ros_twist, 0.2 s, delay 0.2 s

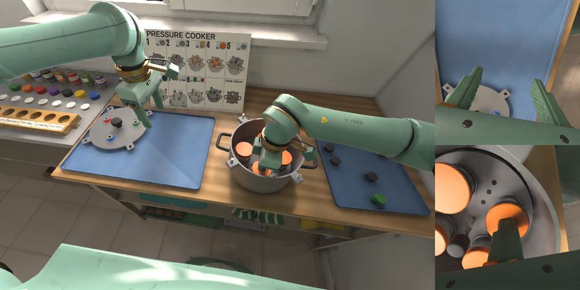R 421 -90 862, 0 1 -100, -99 12 0, 0. L 483 240 975, 1 -1 -100, -99 13 -1, 66. Base. Head 8 54. Camera 155 10 1317, 58 8 -81, 14 -99 0

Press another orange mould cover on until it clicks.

right_twist: {linear: {x: 0.057, y: -0.074, z: 0.031}, angular: {x: 0.00, y: 0.00, z: 0.00}}
right_gripper: {position: 0.000}
left_twist: {linear: {x: 0.000, y: 0.000, z: 0.000}, angular: {x: 0.00, y: 0.00, z: 0.00}}
left_gripper: {position: 0.066}
cmd_vel: {linear: {x: 0.000, y: 0.000}, angular: {z: 0.00}}
head: {pan: 0.00, tilt: 0.00}
